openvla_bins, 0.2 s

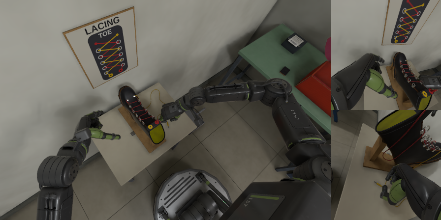R 14 56 827, -10 42 90, -97 16 -18, 7, tips 18 31 107, 18 63 108, 6 44 74, -10 40 66, -21 39 59. L -200 51 575, 52 -3 85, 62 70 -35, 72, tips 15 12 123, 15 -106 123, 6 -44 75, -10 -40 66, -21 -39 60. Base. Camera 800, 11 -42 -90

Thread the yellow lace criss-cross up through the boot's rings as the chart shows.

127 131 134 128 128 128 20 128 128 128 128 128 128 128 128 128 128 128 128 128 128 128 128 128 128 128 128 128 126 128 114 127 128 142 126 128 128 128 128 128 128 128 128 128 128 128 128
